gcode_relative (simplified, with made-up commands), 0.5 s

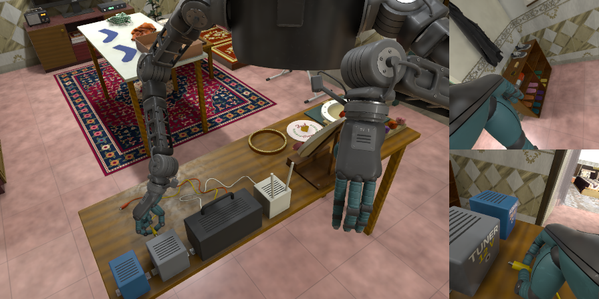R 387 -363 33, 27 28 -92, 72 -69 0, 1, tips 18 34 106, 19 56 108, 7 45 63, -10 43 55. L 507 144 464, 0 0 -100, -100 0 0, 96, tips 15 12 123, 21 -106 124, 4 -106 125, -13 -107 122. Base. Camera 917 71 891, -73 -24 -64, -26 96 -6

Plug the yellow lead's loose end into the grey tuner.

T1 G91 G1 X0.4 Y1.7 Z0.0 A-1.1 B1.4 C0.0 S0.0
